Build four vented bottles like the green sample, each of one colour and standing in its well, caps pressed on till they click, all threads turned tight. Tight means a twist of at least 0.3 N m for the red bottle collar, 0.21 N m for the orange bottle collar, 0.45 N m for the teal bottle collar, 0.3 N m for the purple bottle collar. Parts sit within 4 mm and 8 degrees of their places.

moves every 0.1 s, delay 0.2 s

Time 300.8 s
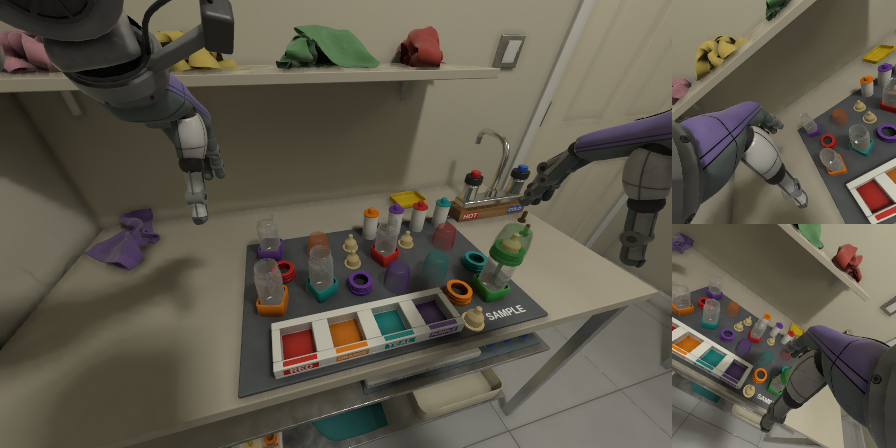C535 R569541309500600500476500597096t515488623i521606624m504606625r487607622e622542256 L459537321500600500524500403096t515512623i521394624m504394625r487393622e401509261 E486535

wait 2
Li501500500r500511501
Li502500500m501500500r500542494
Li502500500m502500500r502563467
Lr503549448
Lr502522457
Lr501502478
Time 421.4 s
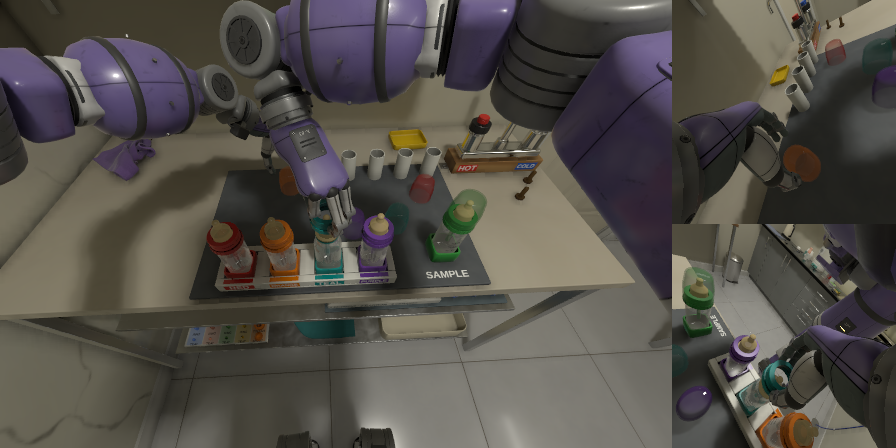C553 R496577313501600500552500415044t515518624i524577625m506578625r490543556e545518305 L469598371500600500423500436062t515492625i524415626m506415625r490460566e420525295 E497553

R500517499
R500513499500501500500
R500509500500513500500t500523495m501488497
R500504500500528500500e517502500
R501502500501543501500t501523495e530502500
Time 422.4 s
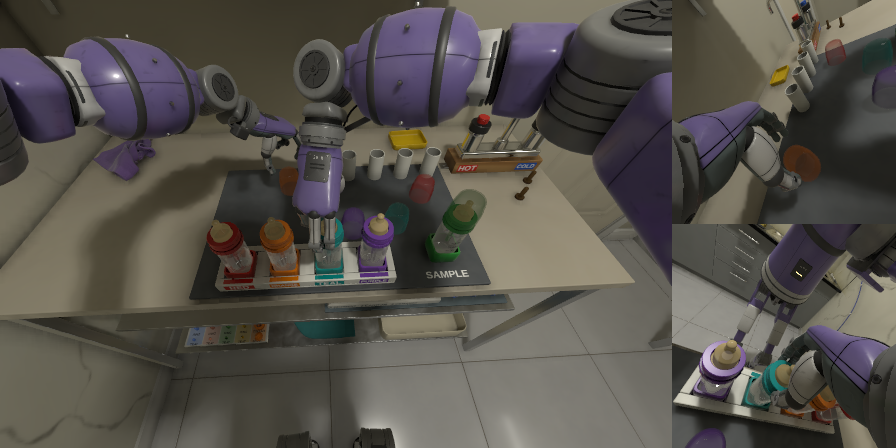C553 R496585312501600501463501407044t514518624i525576625m507578625r490543556e565522304 L469598371500600500423500436062t515492625i524415626m506415625r490460566e420525295 E497553

R501502500500558500500t504523495
R501502500500556500500e536480482
R500502500500550501500
R500502499500541501500e510464487
R500502500500537500500
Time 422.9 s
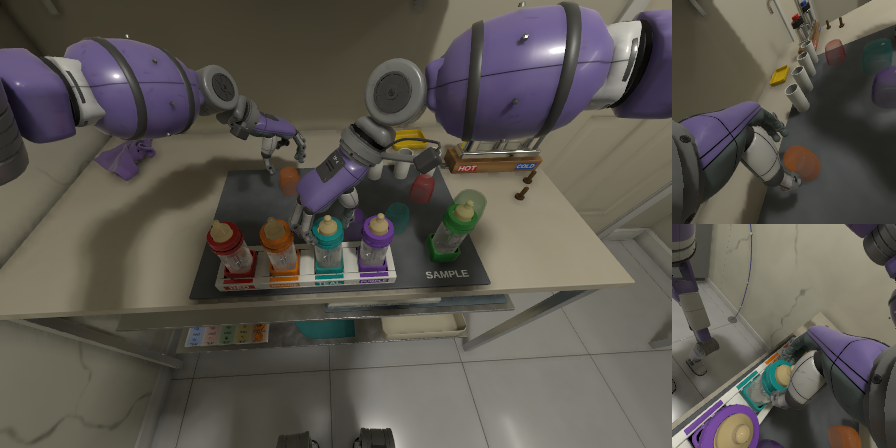C553 R496585312501600500403501476044t515518624i525576625m507578625r490543556e584514296 L469598371500600500423500436062t515492625i524415626m506415625r490460566e420525295 E497553

R500502499500531500500e480446491
R500502499500523500500
R501502500500517500500t504523495i498490499e467455492
R501502500500515499500e475470494
R501502498499513499500e496495499
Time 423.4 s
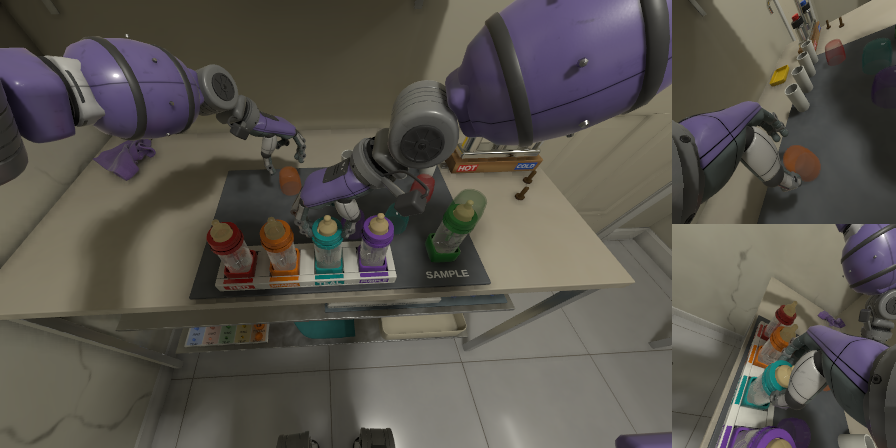C553 R496585312500600500403500525044t515518624i524576625m507578625r490543556e575490291 L469598371500600500423500436062t515492625i524415626m506415625r490460566e420525295 E497553

R501502499500514500500
R501502501500515500500
R501502501500515500500
R500503499500522499500
R500503499500537499500e500527511
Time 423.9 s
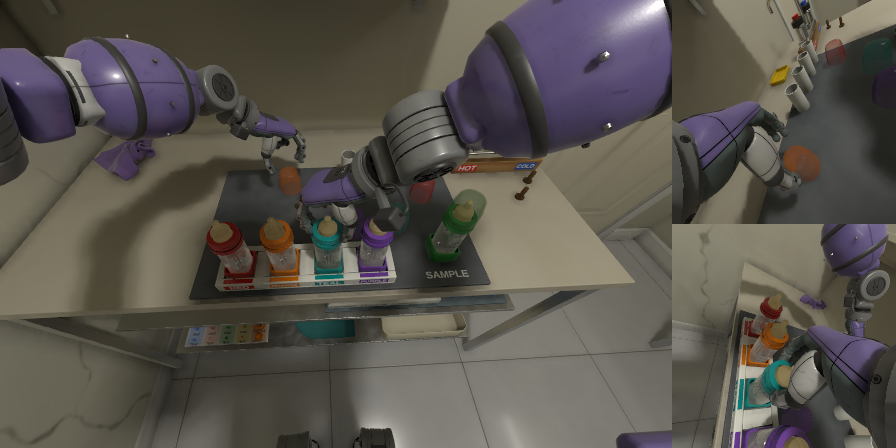C553 R496585312500600500412500547044t516518624i524577626m507578625r490543556e580496292 L469598371500600500423500436062t515492625i524415626m506415625r490460566e420525295 E497553

R500503500500551500500e484523516
R499503500500558500500
R499503500500557500500e452508519
R499502500501557500500
R499502500501557499500e445508514
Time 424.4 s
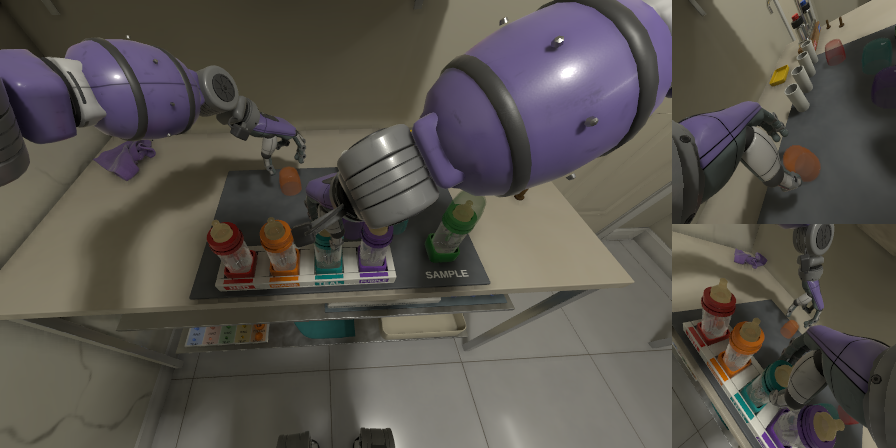C553 R496585312500600499475501597044t515518624i524577626m507578625r490543556e570505299 L469598371500600500423500436062t515492625i524415626m506415625r490460566e420525295 E497553

R499503500500558499500t504522495m499489498
R499503500500555499500e454508506
R500502500500548499500e462504502
R500502500500535499500
R500502500500519500500
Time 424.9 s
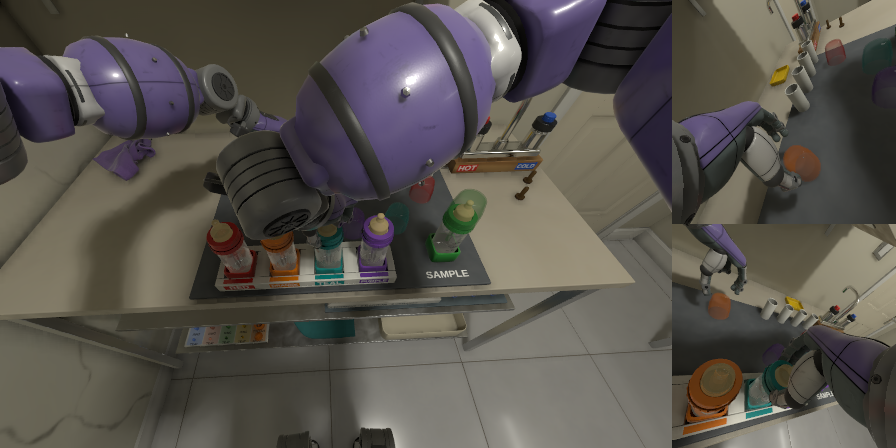C553 R496585312500600500563500578044t516518624i524577626m506578625r490543556e547508303 L469598371500600500423500436062t515492625i524415626m506415625r490460566e421525295 E497553

R500502500500507500500
hold
hold
R500502500500501500500t501512498i499494499m500494499
R500502500500502500500t500501500i500499500m500499500
R500502500499501500500t500499500i500501500m500501500
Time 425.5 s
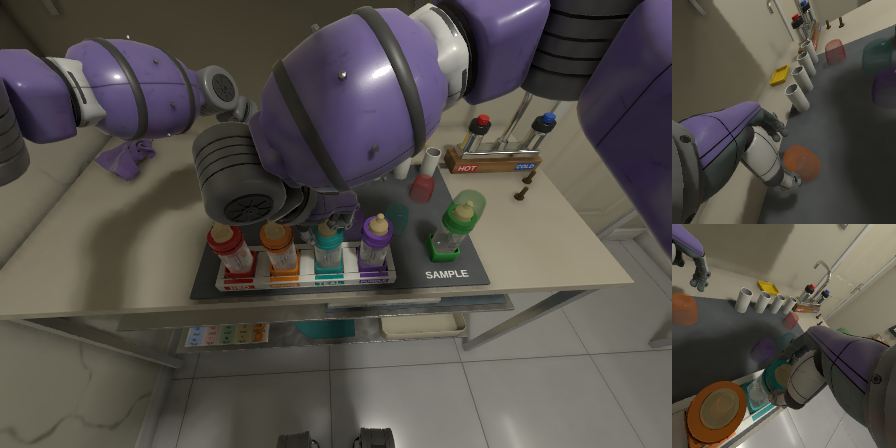C553 R496586312501600500575499566044t517518624i524577626m506578625r490543556e544510304 L469598371500600500423500436062t515492625i524415626m506415625r490460566e421525295 E497553

R500502500499499500500t500499500i500502500m500502500
R500502500500496500500t501498500i500502500m500502500
R500501500500492500500t501498500i500503500m500502500
R501500500500480500500t500492500i500507500m500507500r500499503
R502500501499467500500t499494500i500507500m500507500r500498506
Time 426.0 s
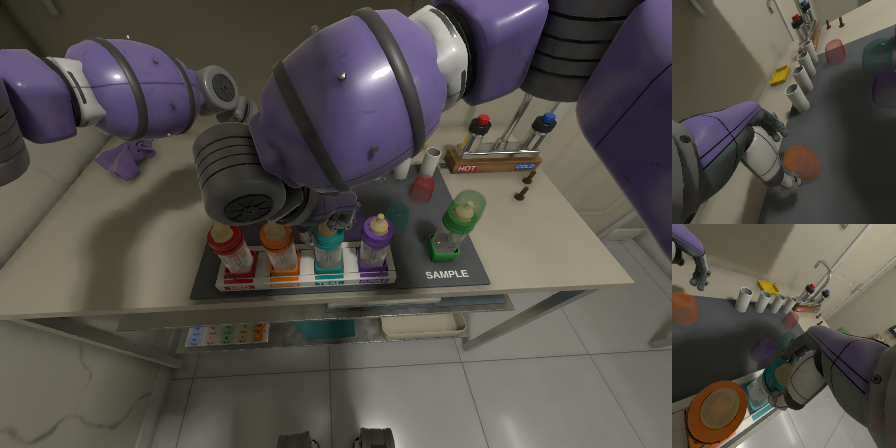C553 R496586312501600500573499568049t517516624i524580625m506580625r490543556e545510304 L469598371500600500423500436062t515492625i524415626m506415625r490460566e421525295 E497553

R502500501499455501500i500504500r500498507e532486495
R501499500500447501500t499499500i500499500m500499500r500499505
R500498499500445500500r500500504
R500498500500444500500t499500500e553493487
R500499501500443500500
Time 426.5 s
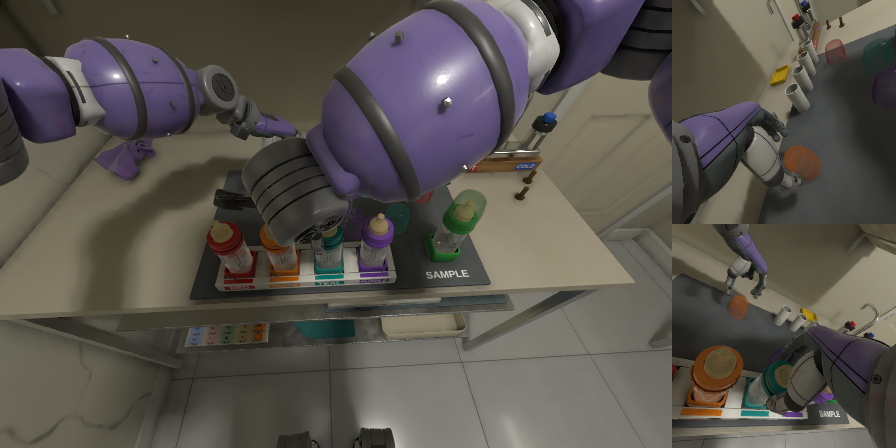C553 R496586312500600500512500599061t516509624i524585625m506586625r490540564e561504301 L469598371500600500423500436062t515492625i524415626m506415625r490460566e420525295 E497553

R501499500499443501500e547494481
R501499500499444500500
R500499500499447501500e512475484
R499500501499461501500
R499498502500476501500
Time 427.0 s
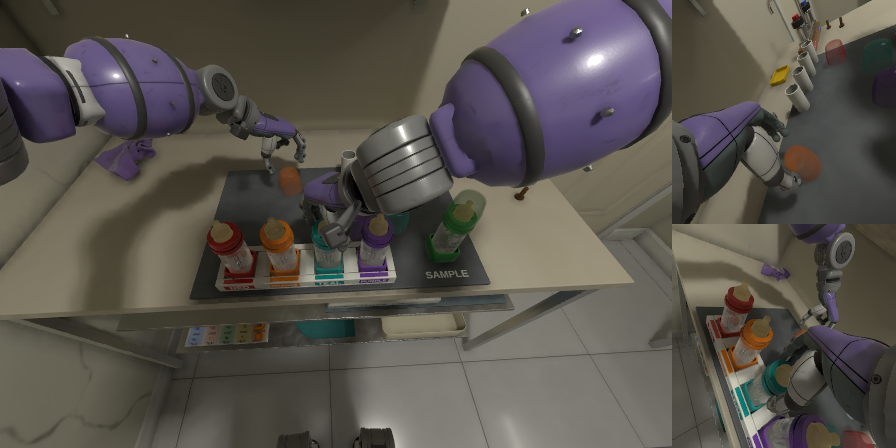C553 R496586312502600500424501565060t515509624i524584626m506585625r490541566e580499293 L469598371500600500423500436062t515492625i524415626m506415625r490460566e420525295 E497553

R500498501500485501500
R501500499499487500500e477477496
R499500501500488500500
R498500503501488500500e516519505
R500501502500488500500e535541508
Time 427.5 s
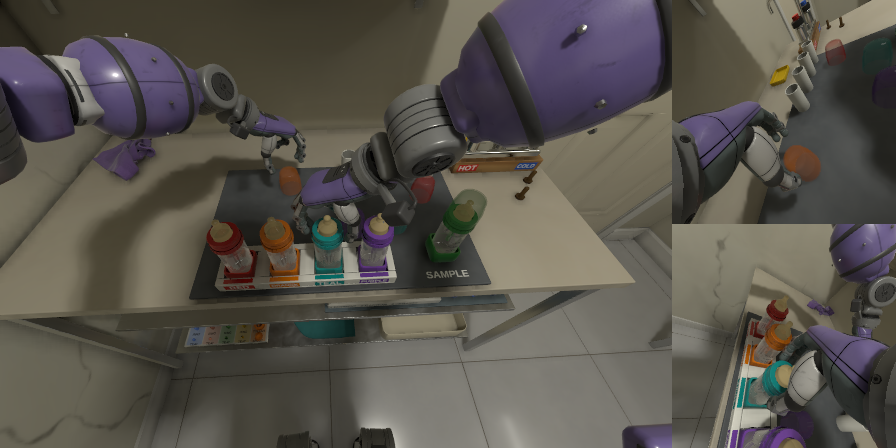C553 R496585311501600499405501530060t515509624i524584626m506585625r490541566e571487290 L469598371500600500423500436062t515492625i524415626m506415625r490460566e420525295 E497553

R503500501500488500500
R501500500500486500500e520535505
R499500499500477500500e519550507
R500501500500466500500e513560509
R502501501500457500500
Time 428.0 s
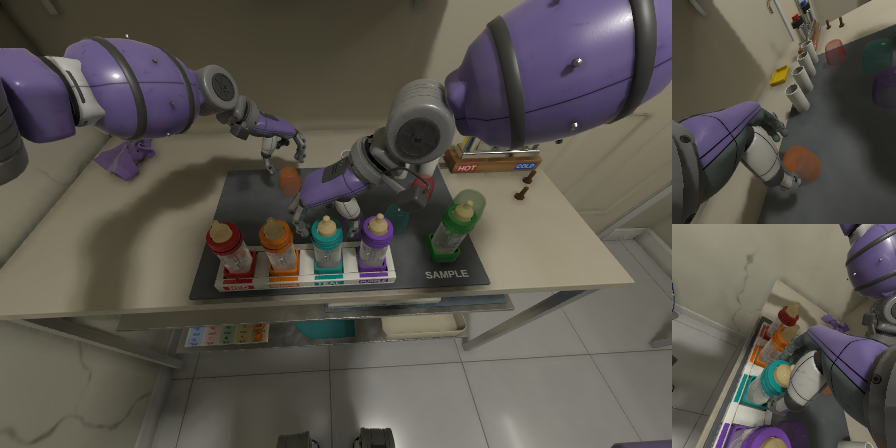C553 R496585312501600500400501507060t515509624i524584626m506585625r490541566e584507294 L469598371500600500423500436062t515492625i524415626m506415625r490460566e420525295 E497553

R501500500500449500500
R499499500500445500500
R499500500499442500500e456515518
R499501500500445500500t500504500i500496500m500496500
R499500500500451500500t500510500i500491500m500490500e455502512
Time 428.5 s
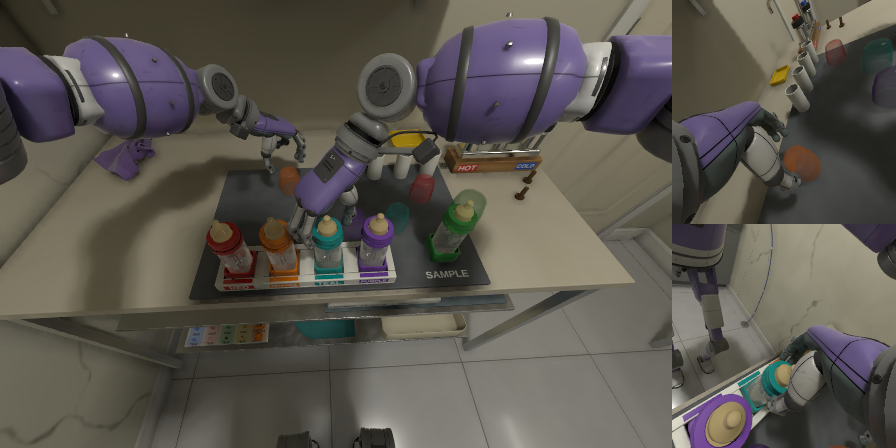C553 R496585312500600500427500431060t515509624i524584626m506585625r490541566e574525301 L469598371500600500423500436062t515492625i524415626m506415625r490460566e420525295 E497553

R500501500500462499500t500512500i500488500m500488500
R500500500501479499500t500505500i500498500m500498500
R500501500501496499500t501514498i499496499m500496498r500500498
R501500501501516499500t501526494i499491498m500491497r500500497
R501501501501532499500t501529492i499486497m500488496r500500497e526495495
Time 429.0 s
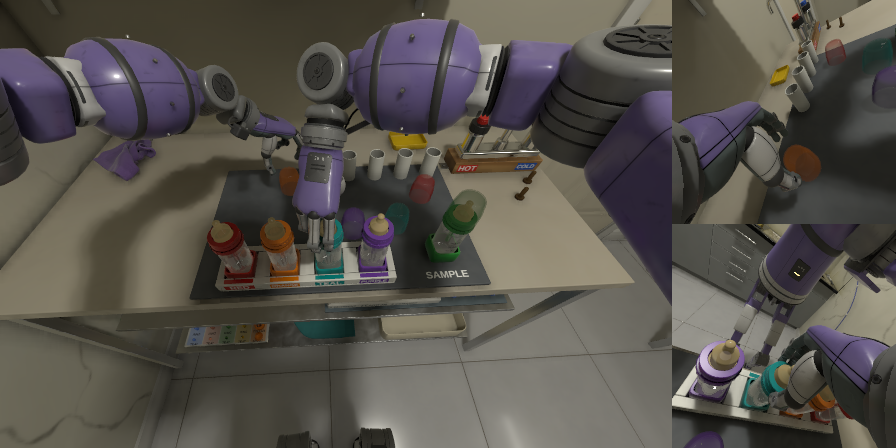C553 R496585312500600499483499401047t516515624i524577626m506577626r490541566e560527305 L470598371500600500423500436062t515492625i524415626m506415625r490460566e421525295 E497553

R501501500501543500500t501530492i498484497m500485496r500500497
R500501500501550500500i498484497m500484496r500500497
R500501500500552500500t503529492r500500497e543490484
R500501500500553500500r500500497
R501501500500554500500e530474483
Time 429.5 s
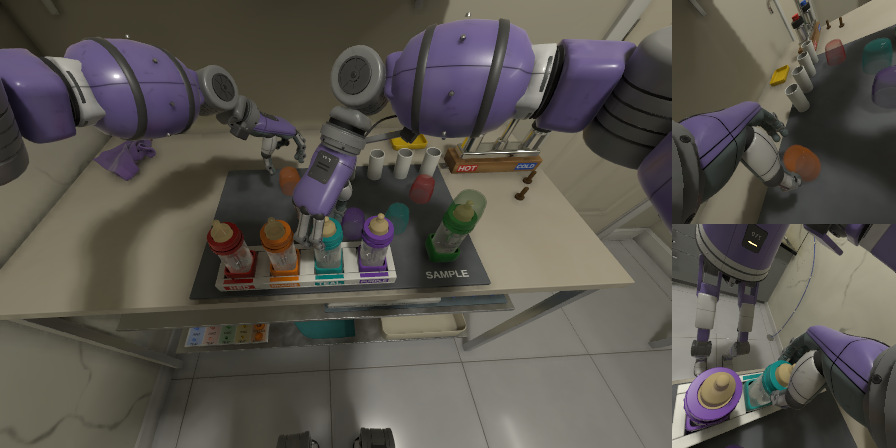C553 R496586312501600500427501432044t514518624i524576625m506578625r490541560e578524300 L469598371500600500423500436062t515492625i524415626m506415625r490460566e420525295 E497553

R500501500501550500500t504530492r500501498e518462486
R500501501501541500500e503458490
R500501500500534500500
R501501499500529500500t504530492r500501499e495474495
R501501499500529500500e503499498
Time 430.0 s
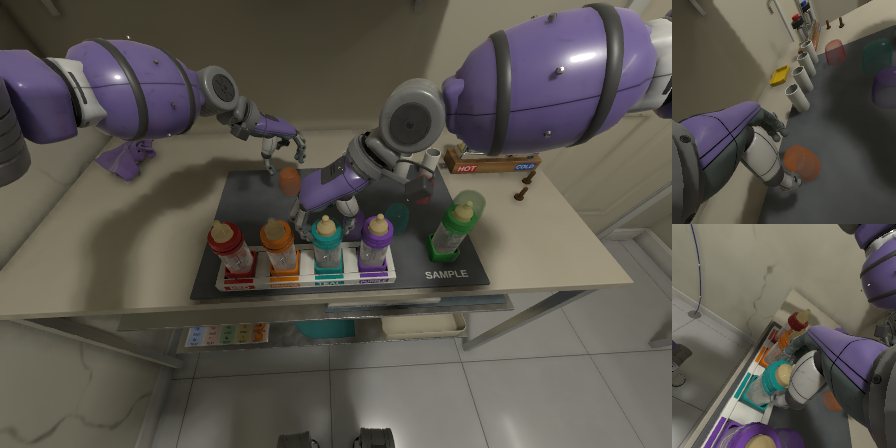C553 R496586312501600500400501508044t515518624i525576625m506577625r490542557e585507294 L470598371500600500423500436062t515492625i524415626m506415625r490460566e421525295 E497553

R500501499500533500500e509526502
R500501501500537500500e509539505 Le500500500
R501501501500542500500
R501501501500548500500
R500501501500551499500
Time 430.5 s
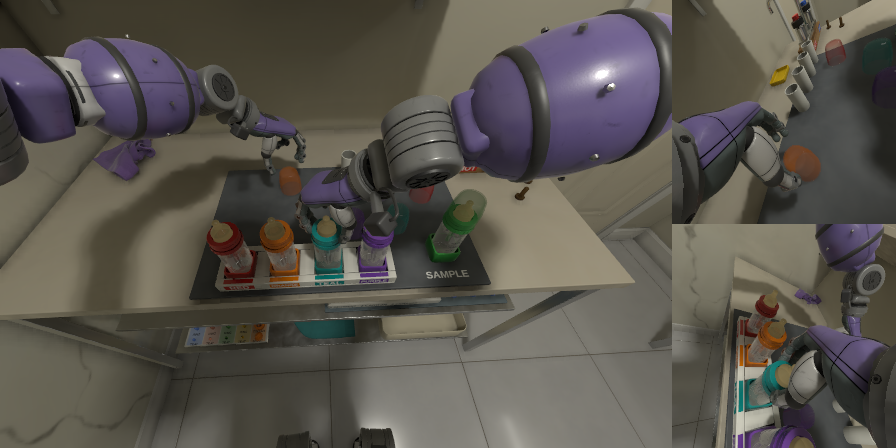C553 R496586312500600500420500561044t515518624i525576625m506578625r490543556e587516294 L469598371500600500423500436062t515492625i524415626m506415625r490460566e420525294 E497553

R500501501500553499500e455507521
R500501500500553499500e446502519
R500500500500554499500e444500516
R499500500500554499500e446497512
R499501500500554499500e448497508
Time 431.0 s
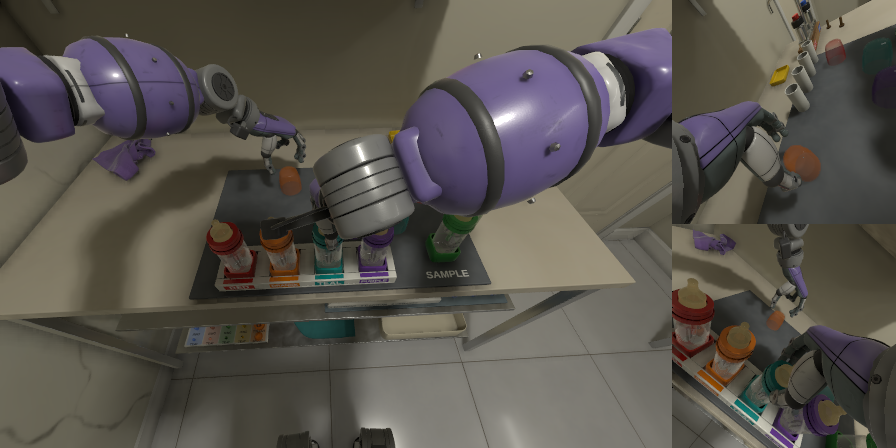C553 R496586312500600500497500600044t515518624i525576625m506577625r490543556e566519303 L469598371500600500423500436062t515492625i524415626m506415625r490460566e421525295 E497553

R499501500500547499500t508530492i497485497r500501499e459494504
R500500500500534499500t513530492m498483495e470491500
R501500500499523499500t517529492m498482495
R501500500499516500500t519529493i497488498e488494499
R501501499500511500500
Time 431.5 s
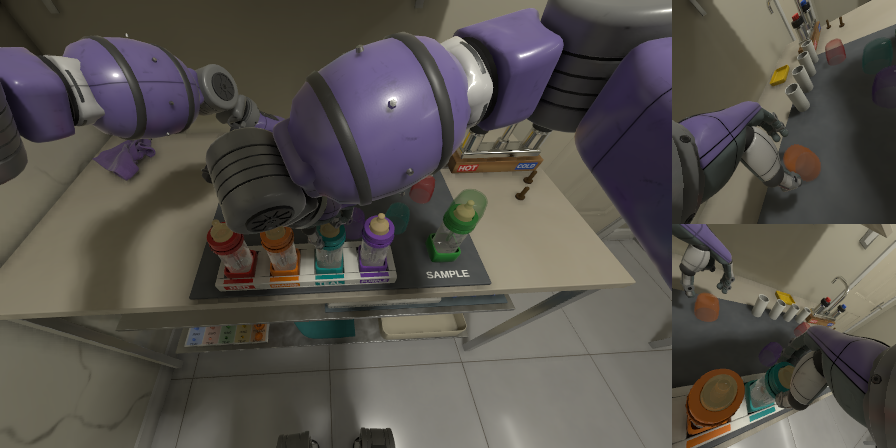C553 R496586313500600501567499575042t506519623i525574625m508579625r490543556e548517305 L469598371500600500423500436062t515492625i524415626m506415625r490460566e421525294 E497553

Rt520529492i497489498m497482495
Rt521528493i497490498m497483495
R501501499499502500500t521526493i497491498
Rt519526494m497484496
R501501499499505500500t512524494e499497500
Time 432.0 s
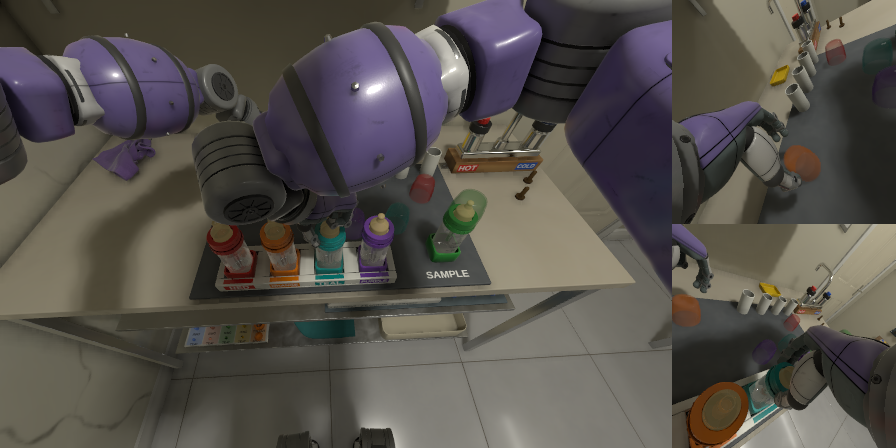C553 R495585312501600501574499567042t509518624i525573625m508579625r490544555e546515305 L469598371500600500423500436062t515492625i524415626m506415625r490460566e420525294 E497553

R501501499499509500500t501522494i499490498m499482495e492491498
R501501499499509500500t497518495
R500502498499505500500t493512497i500494499m500488498
Rt492509498i500498500m500491498
Rt492506499i500501501m500492499
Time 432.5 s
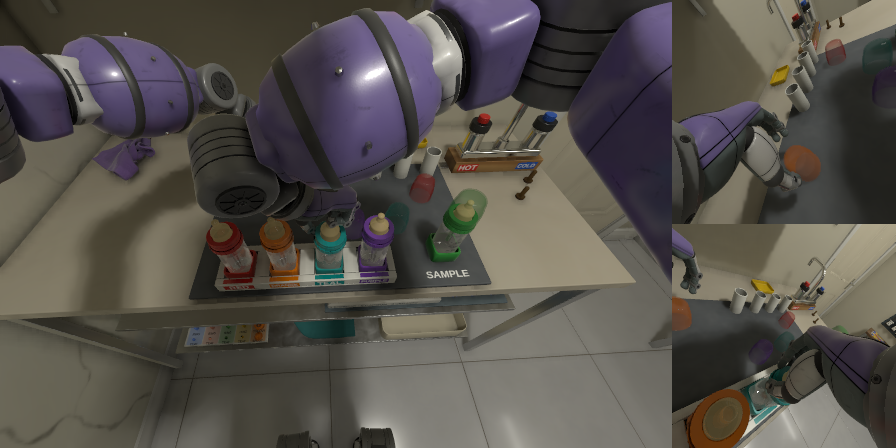C553 R496585313501600501580499560026t527528623i523566624m505574624r490544555e544512304 L469598371500600500423500436062t515492625i524415626m506415625r490460566e421525294 E497553

Rt494503500i500503501m500494500
R501502498499496500500t497502500i500501500m500497500 L500504500
R501502498499491500500t502501499i500499499m500500499 L501510500
R501502499499490500500t501501499i500499499m500501499 L501517500
Rt500499500i500501500m500502500 L500520500i500499500m500501500
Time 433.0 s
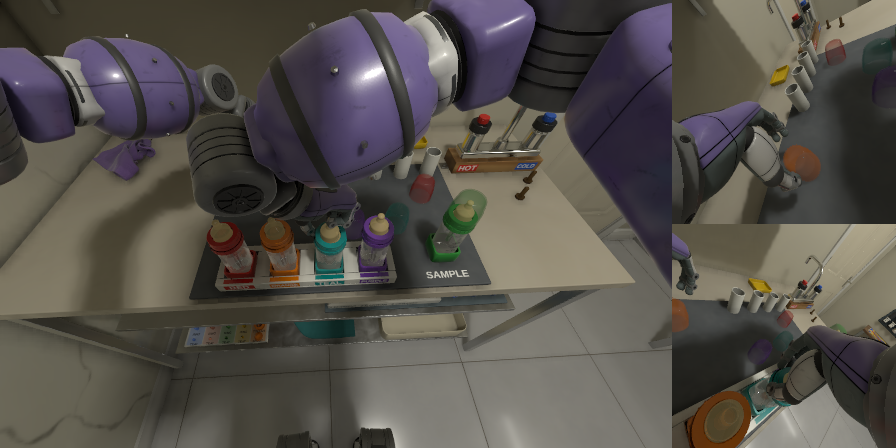C553 R496585313501600501579498562030t525526624i523568625m506574625r490544555e545512304 L469599371500600500423500436062t515492625i524415626m506415625r490460566e421526295 E497553

R500495500t499498500i500502500m500502500e502494499 L499518500t500494500i500505500m500506500
R500485500499499500500t499497500i500504500m500504500e502487497 L500513500t500489500i500511500m500512500
R500472500499494501500t494488501i500511501m500509500r500498504 L500506500t500489500i500511500m500512500
R501462502499486500500t492485501i501515501m500511500r500499505 Lt500490500i500507500m501505500
R506461510500477500500t492488501m501507501r500499505 Lt500500499i500501500m501500500
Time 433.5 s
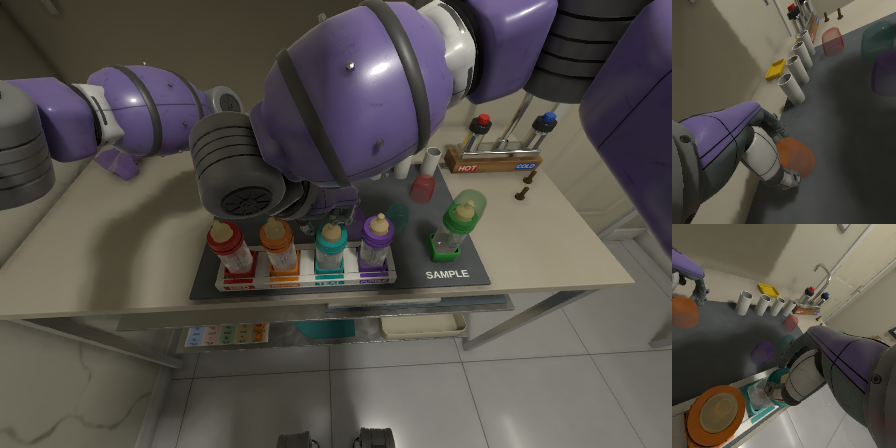C553 R496581312501600500574499567036t526523623i523571624m506578625r490543556e547507303 L470607371500600500423500436046t515484625i524422626m506424626r490460566e422531295 E497553

R512470520500470500500t494493500m501501500r500499505 L500501500t501488498i499506499m500506498r500500499
R517489529500466500500i500502500r500499505 L500495500t502477495i499512497m499512496r500500497
R520509534500464500500i500501500m500499500r500499504e554507491 L501486499500502501500t502471492i498515496m499514495
R520525534500462500500e552518491 L501472491500507501500r500500497
R518535530500461500500r500499501e549524490 L502459477500515500500t503470492i498516497m500515496r500500497
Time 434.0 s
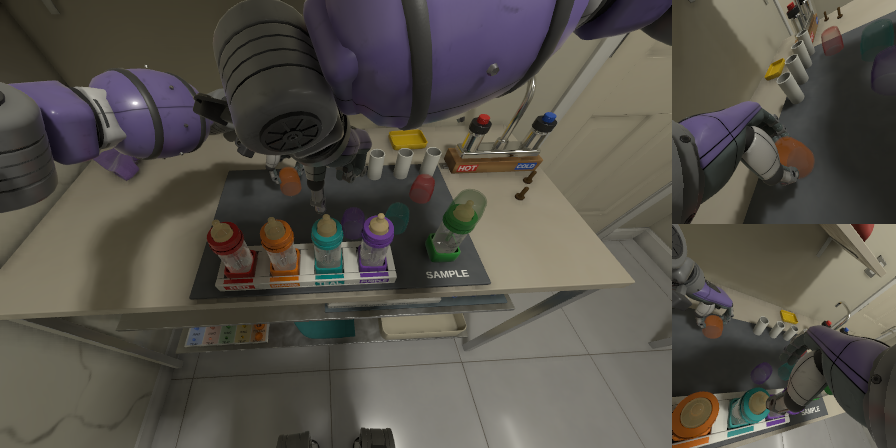C553 R501568321501600500536500593061t516509624i524584625m507586625r490541564e567502299 L470606371500600500423500436041t515482624i524426625m506426625r490460564e421530295 E497553

R515540524500463500500 L503452464500521499500t503472492
R512545519500463500500 L503453454499523500500r500500497e470472480
R508542513500466501500 L503454451500524500500e474473481
R506539508500470501500t499500500 L504457447499524500500t502473493m500513496r500499497e476475479
R503531504500479501500 L504459445499524500500
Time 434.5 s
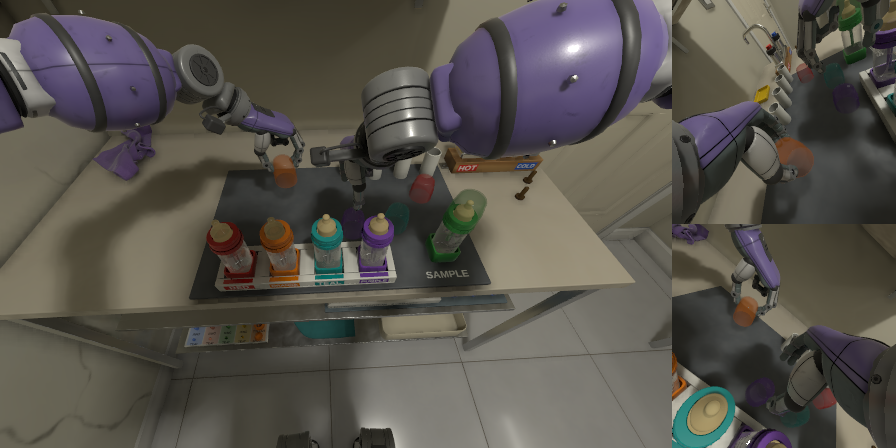C553 R509586334501600500471500596062t516508624i524585625m506586625r490540566e587514294 L471585356500600501408500461037t515480624i523427625m506428625r490460559e409516287 E497553

R501521501500489500500 L504460445499524500500t502475493i499513497m500512496
R500514500500496500500 L504465443499524500500t502476494i499512497m499511496r500499499e483486481
R500506500 L504467443499523500500t502477495m499511497e485488482
L504475447499521500500t502478495i499511498m499510497r500499499e488492485
R500500500500500500500 L503487456498517500500m500510497r500499499e491496489
